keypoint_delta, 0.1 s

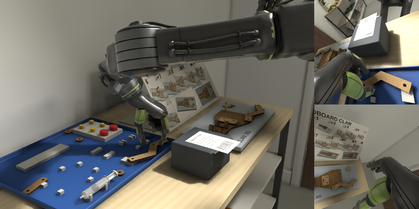R 329 90 1028, 0 100 0, -29 0 96, 96, tips 15 -12 123, 21 106 124, 4 106 125, -13 107 122, -28 104 102. L -10 411 873, -1 100 -4, -100 0 5, 19, tips 15 -24 125, 16 -70 125, 6 -44 74, -10 -40 67, -22 -39 59. Base. Camera 450, 0 33 94, 100 0 0

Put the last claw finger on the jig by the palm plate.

R500500500 L500504501504501499495501499t500500500i500500500m499500500r500500500l500500500 B500500500
